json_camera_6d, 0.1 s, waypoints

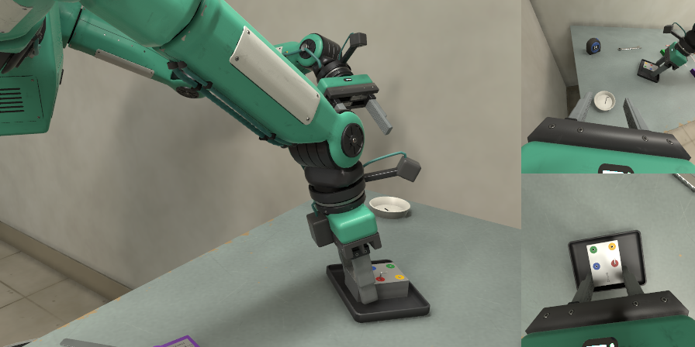R 132 144 761, 26 90 36, 20 32 -93, 50. L 200 -81 1041, 39 76 -52, -88 16 -44, 60. Camera 408, 0 -94 -33
{"right": {"position": [0.132, 0.144, 0.761], "rotation": [0.945, -0.312, 0.098, 0.202, 0.319, -0.926], "gripper": 0.050}, "left": {"position": [0.200, -0.081, 1.041], "rotation": [0.255, -0.631, -0.733, -0.883, 0.156, -0.442], "gripper": 0.060}}

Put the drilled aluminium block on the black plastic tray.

{"right": {"position": [0.132, 0.147, 0.761], "rotation": [0.941, -0.322, 0.105, 0.212, 0.321, -0.923], "gripper": 0.062}, "left": {"position": [0.201, -0.080, 1.040], "rotation": [0.250, -0.628, -0.737, -0.886, 0.159, -0.436], "gripper": 0.060}}
